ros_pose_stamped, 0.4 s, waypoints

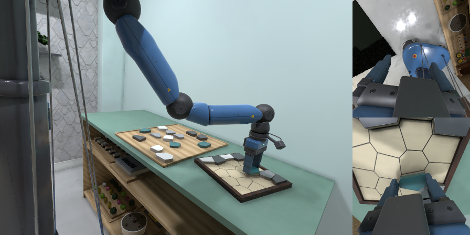R 86 -749 803, 0 0 -100, 62 -79 0, 67. L 321 225 817, 0 0 -100, 0 -100 0, 94. Base. Camera -563 -367 1133, 97 -8 -23, -6 -99 11
right_pose: {position: {x: 0.0855, y: -0.7492, z: 0.8030}, orientation: {x: -0.945, y: -0.326, z: 0.000, w: 0.001}}
right_gripper: {position: 0.0668}
left_pose: {position: {x: 0.3212, y: 0.2249, z: 0.8172}, orientation: {x: -1.000, y: 0.000, z: 0.000, w: 0.000}}
left_gripper: {position: 0.0940}
base: {forward: 0.0000, left: 0.0000, turn_left: 0.000}

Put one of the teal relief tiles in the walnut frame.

right_pose: {position: {x: 0.0852, y: -0.7498, z: 0.7931}, orientation: {x: -0.945, y: -0.326, z: 0.000, w: 0.001}}
right_gripper: {position: 0.0575}
left_pose: {position: {x: 0.3212, y: 0.2250, z: 0.8172}, orientation: {x: -1.000, y: 0.000, z: 0.000, w: 0.000}}
base: {forward: 0.0002, left: 0.0001, turn_left: 0.000}
